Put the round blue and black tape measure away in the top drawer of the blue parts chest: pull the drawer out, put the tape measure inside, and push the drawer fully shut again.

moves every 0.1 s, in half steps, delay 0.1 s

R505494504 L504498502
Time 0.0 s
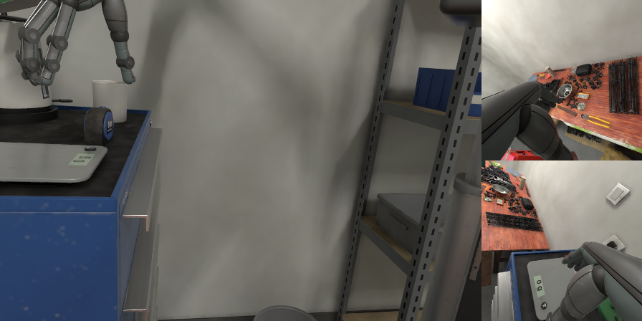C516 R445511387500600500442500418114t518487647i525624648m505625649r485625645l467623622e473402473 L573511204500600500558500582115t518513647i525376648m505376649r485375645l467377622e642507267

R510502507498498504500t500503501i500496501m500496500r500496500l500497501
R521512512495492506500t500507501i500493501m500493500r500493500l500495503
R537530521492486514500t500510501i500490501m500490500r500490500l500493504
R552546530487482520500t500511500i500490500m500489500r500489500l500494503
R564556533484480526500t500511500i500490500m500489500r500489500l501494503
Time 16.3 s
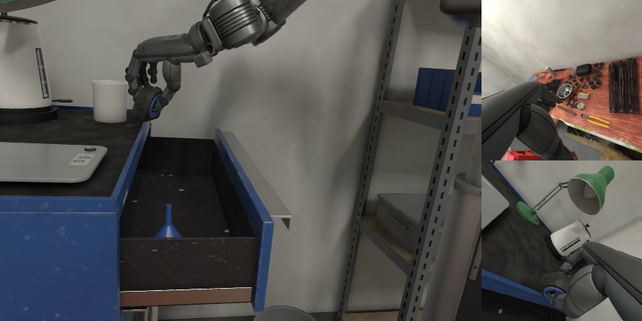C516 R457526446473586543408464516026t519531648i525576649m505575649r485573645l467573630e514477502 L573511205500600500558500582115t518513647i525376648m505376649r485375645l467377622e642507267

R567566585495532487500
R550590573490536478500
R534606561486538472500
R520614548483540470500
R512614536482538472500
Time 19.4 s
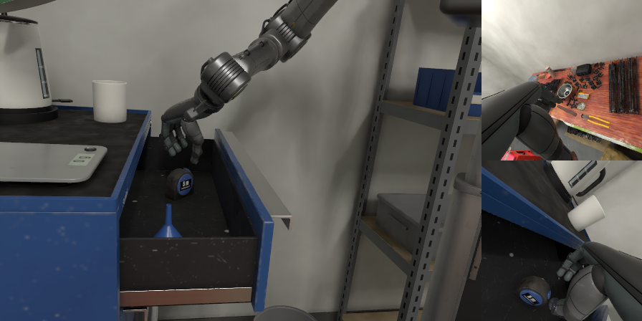C516 R471554464499592538416478550050t517522648i525589649m504589649r485586645l468588630e531485504 L572511205500600500558500582115t518513647i525376648m505376649r485375645l467377622e642507267

R594390536521500551500
R618416544516506542500r500502500
R634448547512512532500
R643486542505516518500
R646518531499518508500
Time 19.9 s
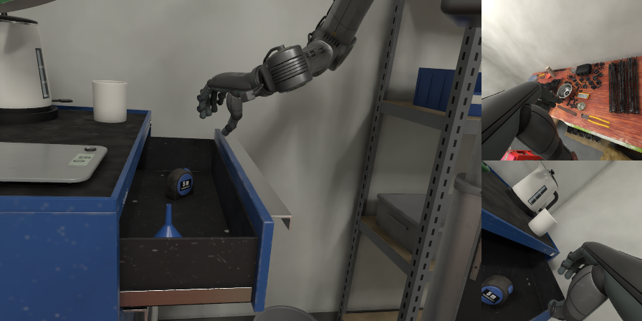C516 R493539472477585548427452549053t518520648i525591649m504591649r485592645l468594630e568490506 L573511205500600500558500582115t518513647i525376648m505376649r485375645l467377622e642507267

R641544513487516499500
R635562493476512489500
R618574467464504482500
R599582446456498476500
R577578427448490474500
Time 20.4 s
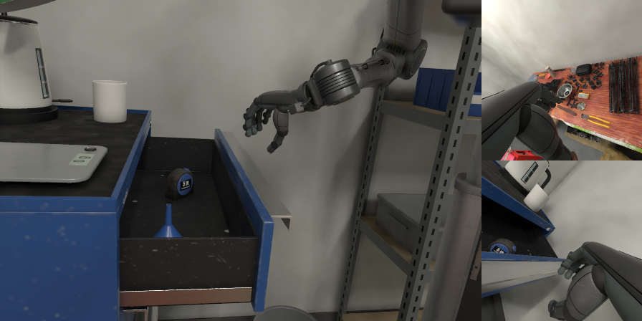C516 R520552469486593534428467561053t518520648i525591649m504591649r485592645l468594630e606491494 L573511204500600500558500582115t518513647i525376648m505376649r485375645l467377622e642507267

R557570416446486474500
R538556421449484477500
R521546433458484481500
R510530458472488490500
hold
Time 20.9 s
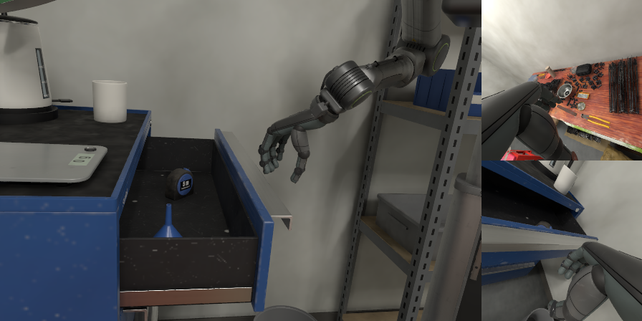C516 R528564453499600503419498559053t518520648i525591649m504591649r485592645l468594630e612488492 L573511204500600500558500582115t518513647i525376648m505376649r485375645l467377622e642507267

R502504495493498497500
hold
hold
hold
R486500498
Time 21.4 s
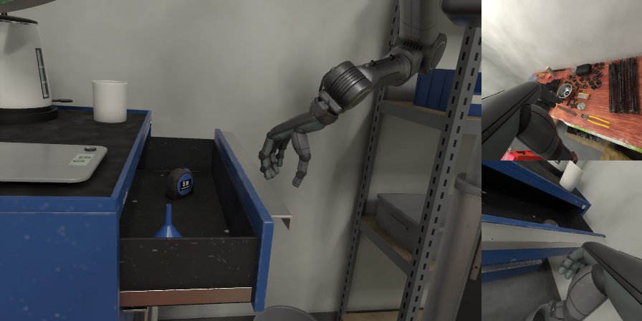C516 R529565451500600500419501558053t518520648i525591649m504591649r485592645l468594630e611487494 L573511204500600500558500582115t518513647i525376648m505376649r485375645l467377622e642507267

R471500496
R459500495
R452500494
R438500492
R422500487
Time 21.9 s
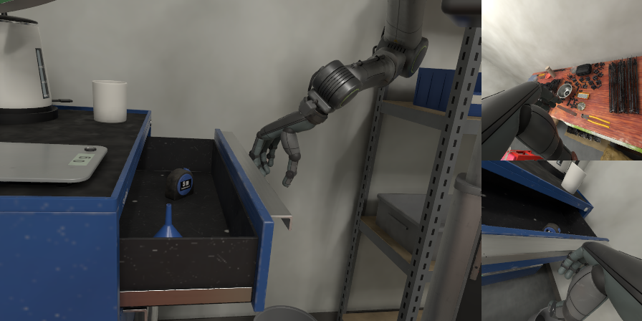C516 R521565450500600500419501559052t518520648i524588649m504591649r485592645l468594630e598491498 L573511204500600500558500582115t518513647i525376648m505376649r485375645l467377622e642507267

R400500484
R384500481i501504500
R373500480i501505500
R373500480i502505500
R377498482i502505500
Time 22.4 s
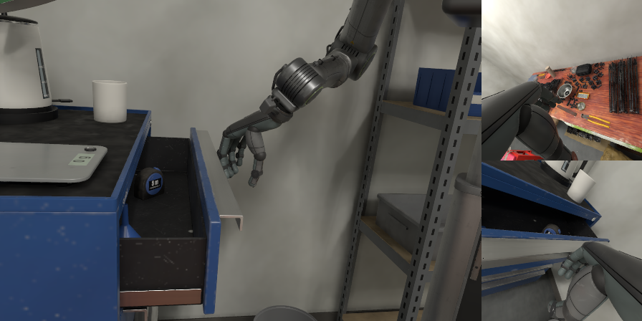C516 R498565446500600499419500559053t518520648i524590649m504591649r485592645l468594630e564494504 L573511204500600500558500582115t518513647i525376648m505376649r485375645l467377622e642507267

R385498483
R402496484
R421496486i501504500
R442496492
R459496495i500503500
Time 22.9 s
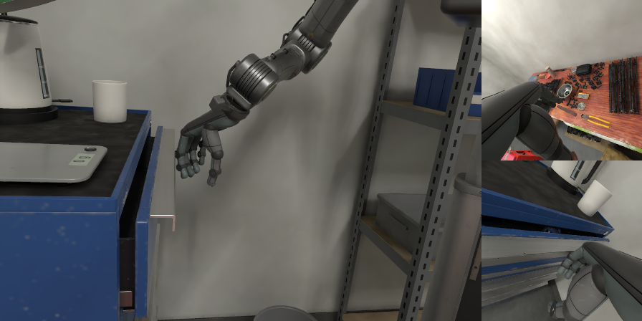C516 R479565443500600500419501559054t518520648i526592649m504591649r485592645l468594630e539491503 L572511204500600500558500582115t518513647i525376648m505376649r485375645l467377622e642507267

R469496495
R476498496
R477498496i500501500
R480498495i499498500
R486498498i499497500
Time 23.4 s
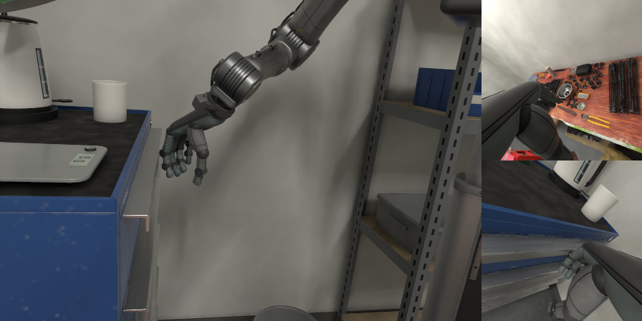C516 R473565442501600500419501558054t518520648i525593649m504591649r485592645l468594630e532490502 L573511205500600500558500582115t518513647i525376648m505376649r485375645l467377622e642507267

hold
Ri501500500
hold
Ri502502500
Ri502503500
R506496501t500497500i502508500m500503500r500504500l500504499
R523492504t500493500i502513500m500507500r500507500l500508500
